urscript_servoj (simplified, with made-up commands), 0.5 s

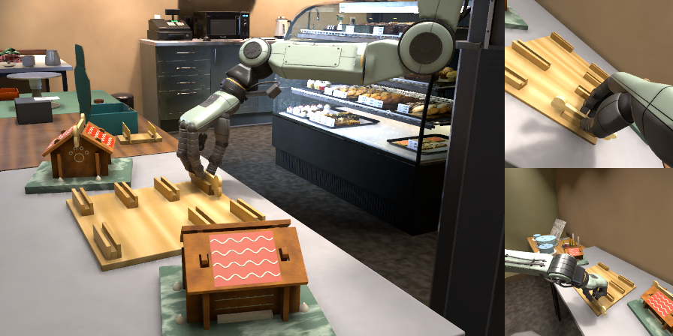R joints 50 2 88 32 -65 -56, 469 -286 55, 6 0 -100, 100 -3 6, 5, tips 20 42 149, 31 67 150, 8 67 150, -13 48 80. Torso joints 822. Camera 898 668 371, -47 -83 -29, -87 49 1
servoj([0.8739, 0.0382, 1.5428, 0.5636, -1.1395, -0.9715])
rq_move(243)
set_thumb([0.020, 0.042, 0.149])
set_index([0.031, 0.067, 0.150])
set_middle([0.008, 0.067, 0.150])
set_ring([-0.013, 0.048, 0.080])
set_torso([0.822])

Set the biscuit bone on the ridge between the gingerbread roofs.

servoj([0.8736, 0.0387, 1.5391, 0.5641, -1.1369, -0.9732])
rq_move(255)
set_thumb([0.021, 0.054, 0.146])
set_index([0.030, 0.060, 0.148])
set_middle([0.007, 0.062, 0.148])
set_ring([-0.013, 0.049, 0.074])
